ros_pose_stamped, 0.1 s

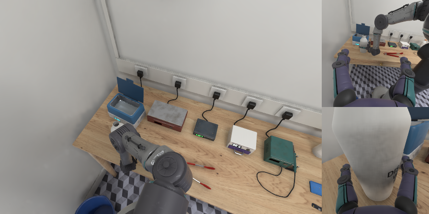R 345 -356 76, 66 -73 -17, -74 -67 0, 83, tips 0 -51 96, 8 50 97, -8 50 97. L 280 81 309, -7 -99 -14, -100 5 8, 83, tips 0 50 96, 8 -49 97, -8 -49 97. Camera 7 -68 876, 21 -54 -81, -93 -37 0
right_pose: {position: {x: 0.3446, y: -0.3561, z: 0.0755}, orientation: {x: 0.700, y: -0.308, z: 0.589, w: 0.261}}
right_gripper: {position: 0.0832}
right_thumb: {thumb_x: 0.0000, thumb_y: -0.0505, thumb_z: 0.0961}
right_index: {index_x: 0.0076, index_y: 0.0495, index_z: 0.0967}
right_middle: {middle_x: -0.0076, middle_y: 0.0497, middle_z: 0.0967}
left_pose: {position: {x: 0.2801, y: 0.0815, z: 0.3094}, orientation: {x: 0.537, y: -0.529, z: 0.429, w: 0.498}}
left_gripper: {position: 0.0832}
left_thumb: {thumb_x: 0.0000, thumb_y: 0.0500, thumb_z: 0.0960}
left_index: {index_x: 0.0076, index_y: -0.0494, index_z: 0.0967}
left_middle: {middle_x: -0.0076, middle_y: -0.0494, middle_z: 0.0967}

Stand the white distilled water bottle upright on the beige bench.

right_pose: {position: {x: 0.3274, y: -0.3376, z: 0.0800}, orientation: {x: 0.706, y: -0.312, z: 0.582, w: 0.256}}
right_thumb: {thumb_x: 0.0000, thumb_y: -0.0504, thumb_z: 0.0963}
right_index: {index_x: 0.0076, index_y: 0.0489, index_z: 0.0967}
right_middle: {middle_x: -0.0076, middle_y: 0.0496, middle_z: 0.0967}
